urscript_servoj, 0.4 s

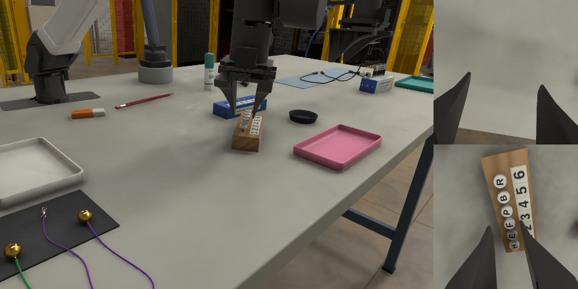R joints 23 47 53 81 91 73, 459 -92 902, -1 -3 -100, 77 64 -3, 31. L joints 0 23 79 77 88 5, 398 290 961, 3 -3 -100, -9 100 -3, 75. Camera 832 -477 1068, -69 60 -40, 64 77 5
servoj([0.3961, 0.8283, 0.9295, 1.4060, 1.5948, 1.2759]) # right
rq_move(150) # right
servoj([0.0012, 0.4034, 1.3725, 1.3400, 1.5399, 0.0898]) # left
rq_move(0) # left

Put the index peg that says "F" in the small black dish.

servoj([0.4026, 0.8346, 0.9498, 1.3684, 1.5948, 1.2969]) # right
